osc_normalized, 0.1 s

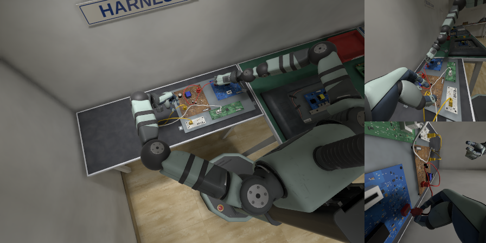R 594 -96 61, 61 -9 -79, 19 98 4, 8, tips 12 24 105, 13 52 106, 5 38 55, -8 35 49. L 514 218 189, -50 -34 -80, -56 83 -1, 12, tips 13 -22 104, 12 -57 105, 5 -37 62, -8 -34 55. Base. Camera 183 385 985, 30 -18 -94, -50 -87 1

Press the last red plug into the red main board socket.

[0.000, 0.000, 0.000, 0.000, 0.000, 0.000, 1.00, 0.000, 0.000, 0.000, 0.000, 0.000, 0.000, 0.000, 0.000, 0.000, 0.000, 0.000, 0.000, 0.000, 0.000, 0.000, 0.000, 0.000, 0.000, 0.70, 0.000, 0.000, 0.000, 0.000, 0.000, 0.000, 0.000, 0.000, 0.000, 0.000, 0.000, 0.000, 0.000, 0.000, 0.000]
